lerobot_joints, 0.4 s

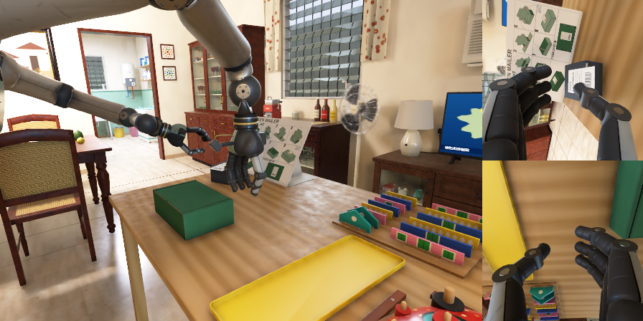R joints 105 34 -120 84 -70 14 49, 599 -260 173, 0 -1 -100, 0 100 -1, 33, tips 0 -27 145, 23 25 146, 0 24 146, -23 25 146. L joints 65 56 -90 104 -1 -37 98, 719 218 197, 88 -19 -43, -46 -12 -88, 30, tips 0 24 145, 23 -23 146, 0 -23 147, -23 -23 147. Torso joints 772. Base. Camera 214 -800 411, 54 80 -25, 82 -57 -4
{"right_j1.pos": 104.8, "right_j2.pos": 34.3, "right_j3.pos": -119.9, "right_j4.pos": 83.9, "right_j5.pos": -70.1, "right_j6.pos": 14.1, "right_j7.pos": 48.8, "right_grip.pos": 26, "right_thumb_x.pos": 0.0, "right_thumb_y.pos": -26.6, "right_thumb_z.pos": 145.1, "right_index_x.pos": 23.0, "right_index_y.pos": 25.2, "right_index_z.pos": 146.2, "right_middle_x.pos": 0.0, "right_middle_y.pos": 24.4, "right_middle_z.pos": 146.3, "right_ring_x.pos": -23.0, "right_ring_y.pos": 24.7, "right_ring_z.pos": 146.5, "left_j1.pos": 65.1, "left_j2.pos": 55.9, "left_j3.pos": -90.3, "left_j4.pos": 103.6, "left_j5.pos": -0.9, "left_j6.pos": -36.9, "left_j7.pos": 98.1, "left_grip.pos": 23, "left_thumb_x.pos": 0.0, "left_thumb_y.pos": 24.2, "left_thumb_z.pos": 145.1, "left_index_x.pos": 23.0, "left_index_y.pos": -23.4, "left_index_z.pos": 146.3, "left_middle_x.pos": 0.0, "left_middle_y.pos": -23.1, "left_middle_z.pos": 146.7, "left_ring_x.pos": -23.0, "left_ring_y.pos": -23.0, "left_ring_z.pos": 146.5, "t1.pos": 772.4, "forward.pos": 0.0, "left.pos": 0.0, "turn_left.pos": 0.0}

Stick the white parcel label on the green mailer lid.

{"right_j1.pos": 104.9, "right_j2.pos": 34.3, "right_j3.pos": -119.8, "right_j4.pos": 84.0, "right_j5.pos": -70.2, "right_j6.pos": 14.1, "right_j7.pos": 48.8, "right_grip.pos": 27, "right_thumb_x.pos": 0.0, "right_thumb_y.pos": -27.2, "right_thumb_z.pos": 145.0, "right_index_x.pos": 23.0, "right_index_y.pos": 24.8, "right_index_z.pos": 146.4, "right_middle_x.pos": 0.0, "right_middle_y.pos": 24.5, "right_middle_z.pos": 146.6, "right_ring_x.pos": -23.0, "right_ring_y.pos": 24.8, "right_ring_z.pos": 146.7, "left_j1.pos": 66.7, "left_j2.pos": 55.1, "left_j3.pos": -90.4, "left_j4.pos": 102.7, "left_j5.pos": -4.1, "left_j6.pos": -37.7, "left_j7.pos": 103.1, "left_grip.pos": 23, "left_thumb_x.pos": 0.0, "left_thumb_y.pos": 24.3, "left_thumb_z.pos": 145.1, "left_index_x.pos": 23.0, "left_index_y.pos": -23.5, "left_index_z.pos": 146.3, "left_middle_x.pos": 0.0, "left_middle_y.pos": -23.3, "left_middle_z.pos": 146.6, "left_ring_x.pos": -23.0, "left_ring_y.pos": -23.1, "left_ring_z.pos": 146.5, "t1.pos": 771.4, "forward.pos": 0.0, "left.pos": 0.0, "turn_left.pos": 0.0}
